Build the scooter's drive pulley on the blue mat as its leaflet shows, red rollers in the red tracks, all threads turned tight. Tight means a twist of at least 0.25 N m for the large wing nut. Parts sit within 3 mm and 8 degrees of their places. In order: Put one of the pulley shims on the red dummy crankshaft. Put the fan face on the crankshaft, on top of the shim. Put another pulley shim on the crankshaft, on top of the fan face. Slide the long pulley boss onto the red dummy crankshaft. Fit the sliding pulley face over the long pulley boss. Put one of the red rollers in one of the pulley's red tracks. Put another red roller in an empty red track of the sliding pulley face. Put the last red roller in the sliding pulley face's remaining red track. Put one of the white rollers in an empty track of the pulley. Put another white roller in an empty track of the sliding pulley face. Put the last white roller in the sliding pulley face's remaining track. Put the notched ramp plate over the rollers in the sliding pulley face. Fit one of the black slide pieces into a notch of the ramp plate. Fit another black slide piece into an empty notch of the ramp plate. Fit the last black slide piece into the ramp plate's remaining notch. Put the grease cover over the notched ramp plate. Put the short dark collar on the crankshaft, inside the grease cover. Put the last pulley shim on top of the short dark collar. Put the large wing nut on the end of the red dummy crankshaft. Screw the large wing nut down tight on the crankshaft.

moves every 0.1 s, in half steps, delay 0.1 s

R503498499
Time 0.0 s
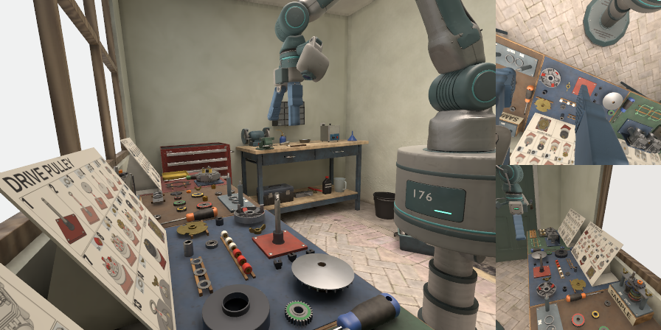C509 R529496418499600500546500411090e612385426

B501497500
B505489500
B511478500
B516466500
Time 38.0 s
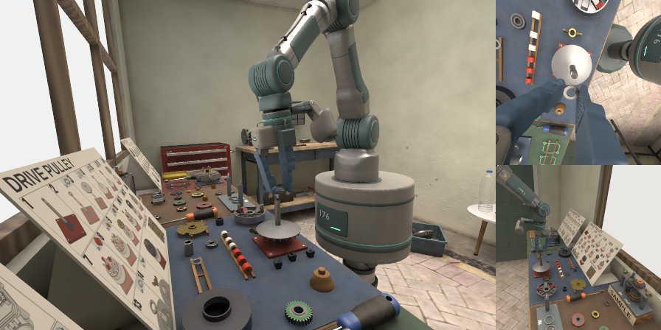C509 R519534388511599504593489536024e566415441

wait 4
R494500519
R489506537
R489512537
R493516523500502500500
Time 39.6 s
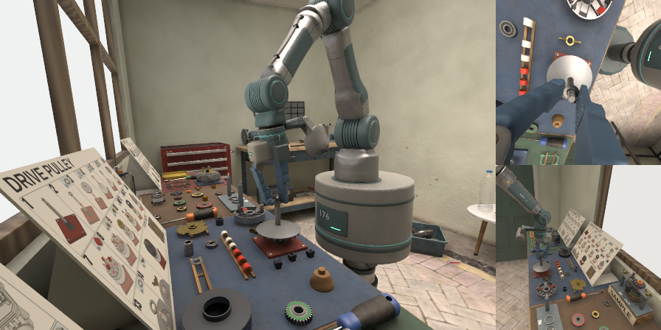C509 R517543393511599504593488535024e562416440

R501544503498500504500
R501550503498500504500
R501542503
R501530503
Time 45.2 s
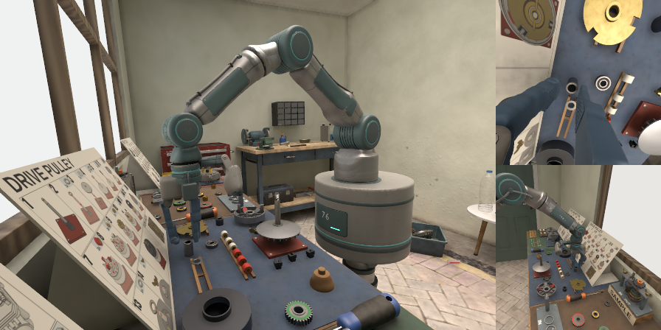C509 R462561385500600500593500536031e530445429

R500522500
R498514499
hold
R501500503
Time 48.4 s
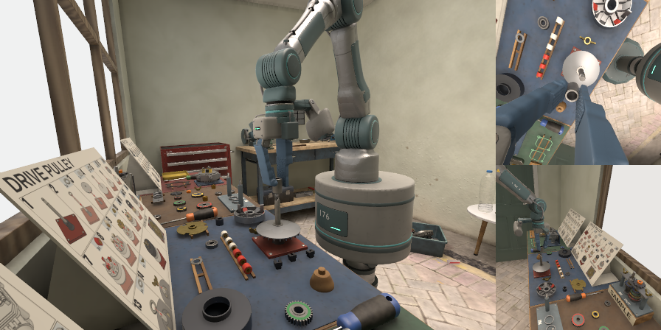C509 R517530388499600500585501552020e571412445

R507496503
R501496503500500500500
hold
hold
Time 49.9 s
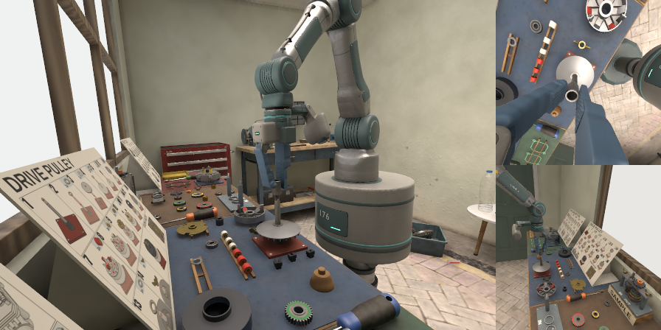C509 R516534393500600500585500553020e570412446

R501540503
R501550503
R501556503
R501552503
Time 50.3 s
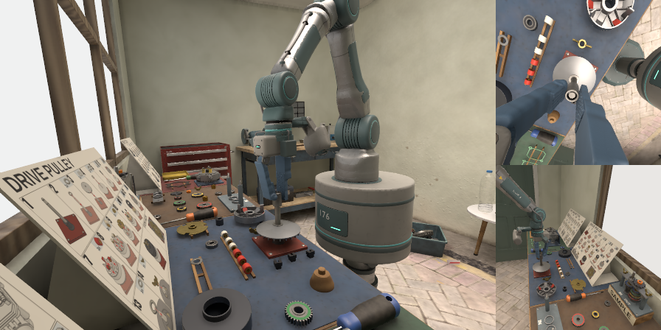C509 R516542394500600500585500553020e566414443

R501540503
R501528503
R501514503
hold
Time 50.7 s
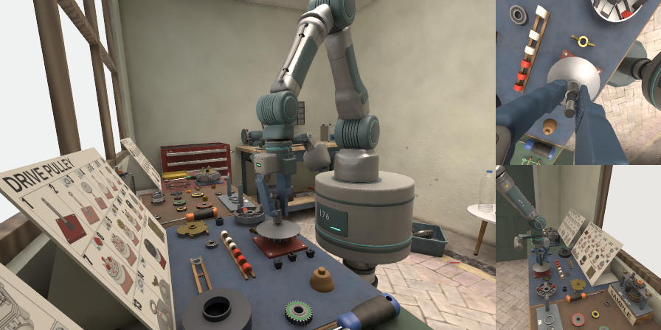C509 R516551394500600500585500553020e562417438

hold
hold
R500496500500500500540
R500496500500500500540
R501498503500500500540
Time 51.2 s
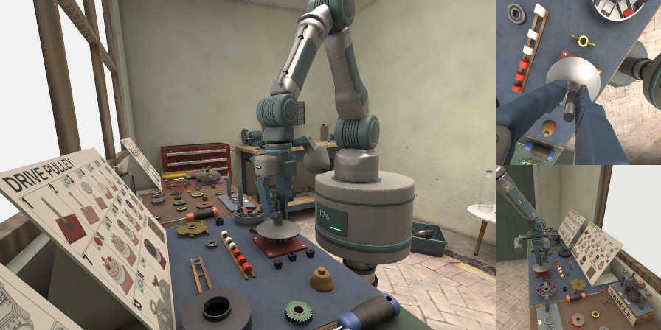C509 R516552394500600500585500553021e562417438

R501498503499500502536
hold
hold
R501488503
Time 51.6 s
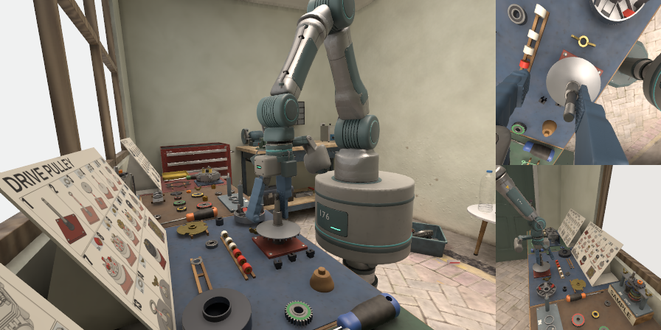C509 R516552394500600500585501553075e562417438

R503474503501500498500
R499468513501502498500
R492474529502504496500
R482488555502508494500
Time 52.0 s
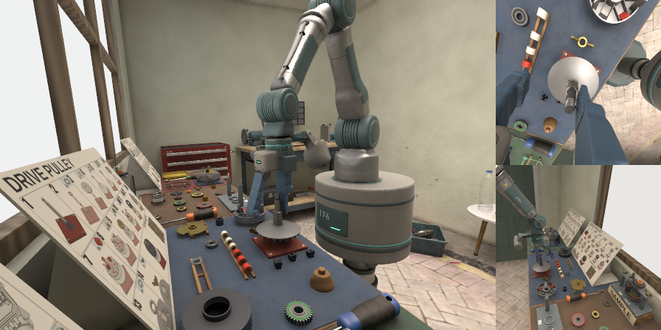C509 R516548394500600500585500552075e564416440

R472498579506510492500
R464502598506514490500
R460504607507516488500
R464504602507516488500
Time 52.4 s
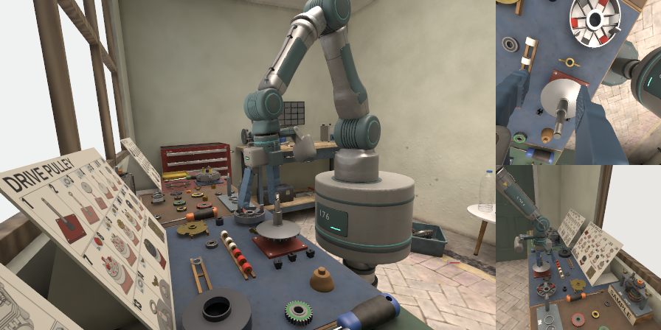C509 R511548408506600503588493546075e560415446

R470504589506512490500
R477502566505508493500
R483500547503506497500
R493500527
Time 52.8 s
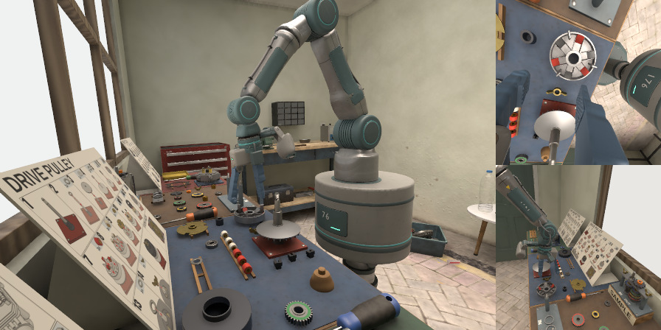C509 R504549426514599505591485538075e554416452

R499500513
R501498503
hold
hold
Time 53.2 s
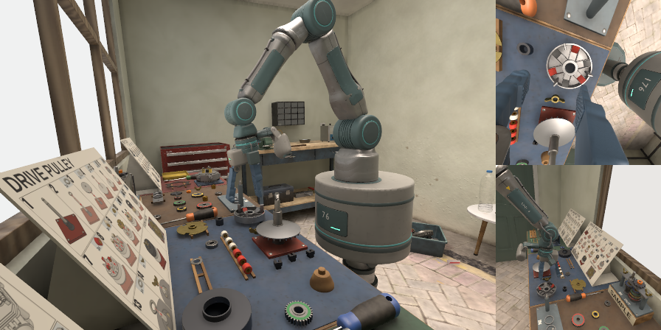C509 R502549430514599505592485536075e553417453

hold
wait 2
R497516518500502500500
R492536531
R490546535
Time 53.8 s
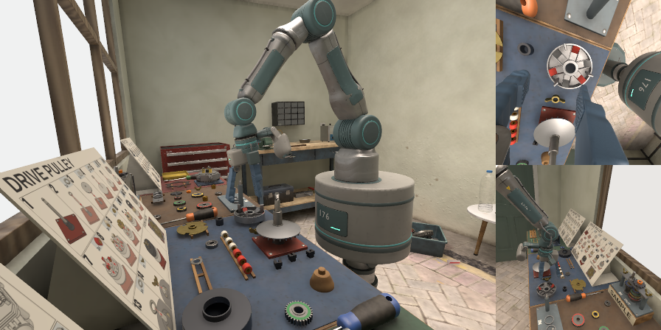C509 R502550430514599506592485536075e552417453

R494544526500502500500
R498540514
R500536504
R500528500
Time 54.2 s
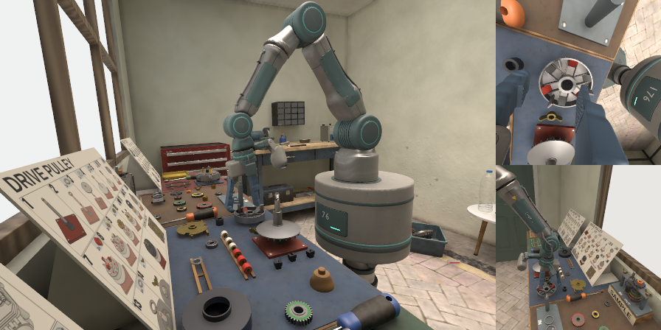C509 R500559436515599505592484535075e546421453

R501522498
hold
R502502501
hold
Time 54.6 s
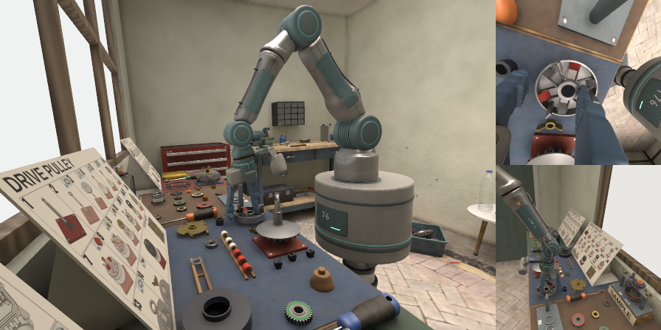C509 R500564436515599506592484535075e542423452

hold
hold
R502498501500500500483
hold
hold
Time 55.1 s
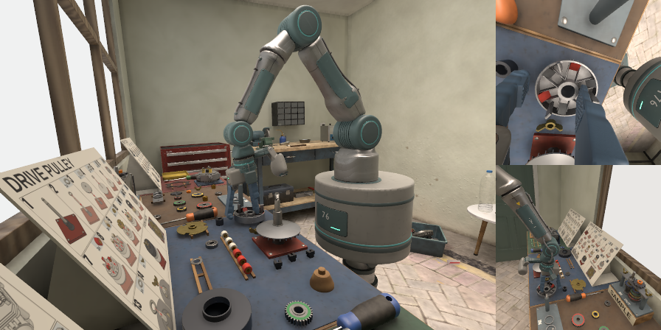C509 R500564436515599506592484535068e542423452

hold
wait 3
R503498499500500500490
hold
hold
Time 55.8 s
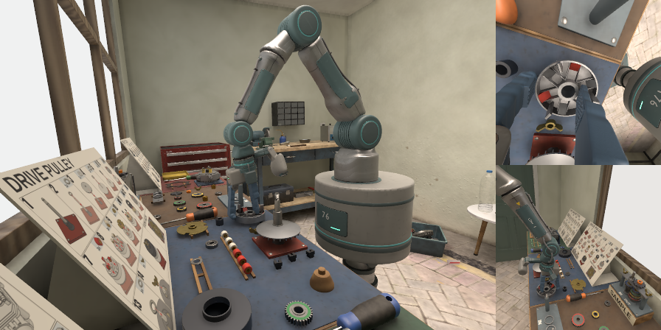C509 R500564436515599506592484535066e542423452

hold
hold
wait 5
R503476499
R501448498
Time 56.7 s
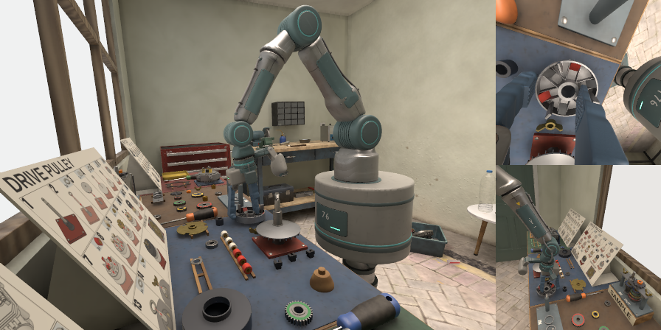C509 R500564436515599506592484535066e542423452

R502412494
R507390488
R514382471
R521388450
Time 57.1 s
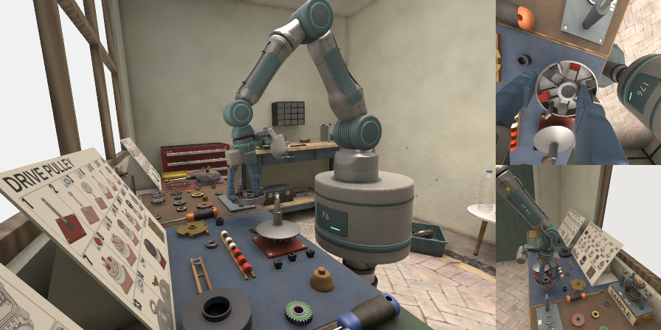C509 R501547434514599505592485535066e552417455

R530406426
R538424408
R543448395500498500500
R548466388
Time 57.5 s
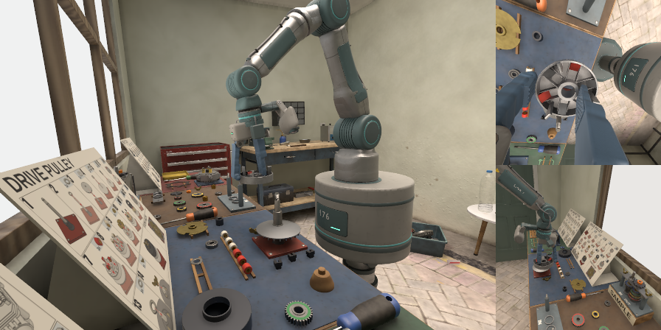C509 R507529419514599506592484535066e564411455

R550478384
R550484384
R547486392
R542488403
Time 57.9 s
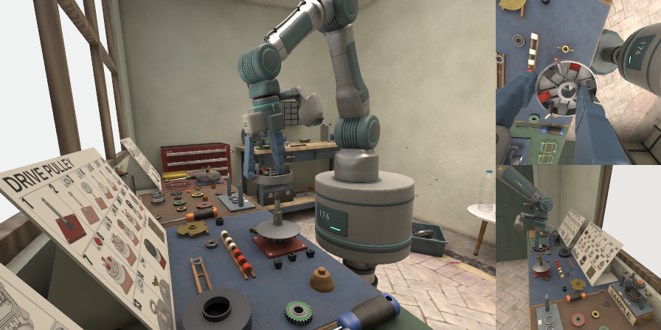C509 R518525393514599507592484536066e568413445

R533492420
R526500442
R514510465
R508518486
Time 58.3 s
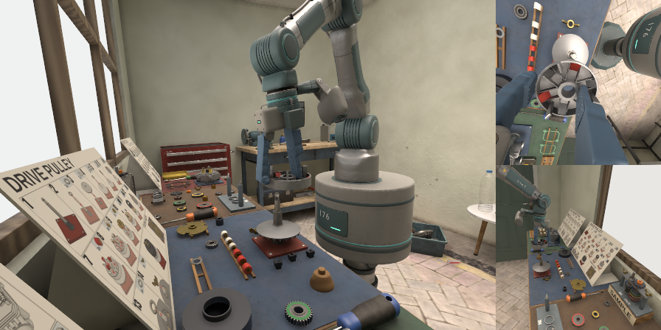C509 R523524380514599506592484536066e568414440

R502514496
hold
hold
hold
hold
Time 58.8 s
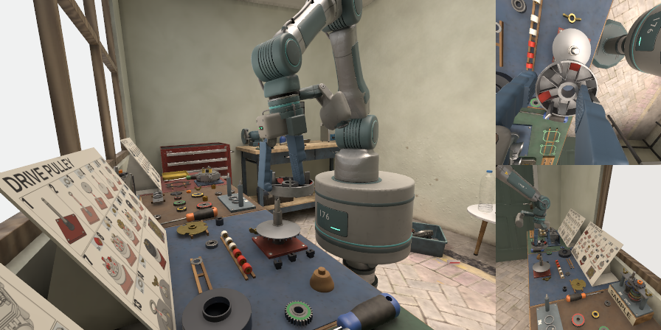C509 R524527379515599506592484536066e567415437

R500496504
R500496506
hold
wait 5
R493498523
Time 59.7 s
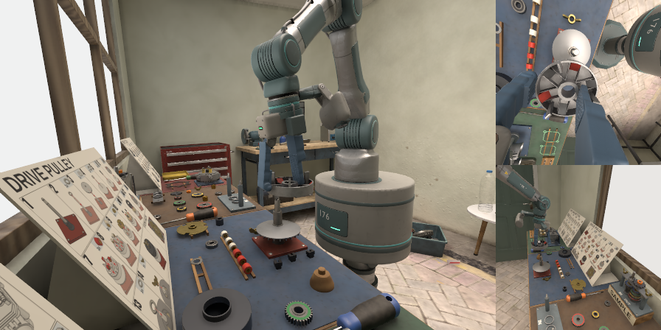C509 R523527379515599506592484536066e567415438

R486500544500498500500
R479502561
R479502563499498502500
R482504553
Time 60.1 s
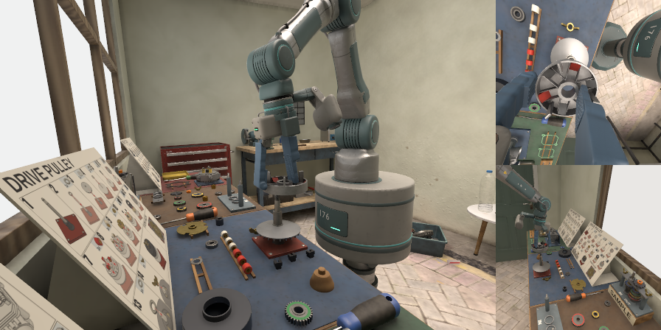C509 R520528388515599506592484536066e567414442

R488506540
R493518521
R501532509
R501544503
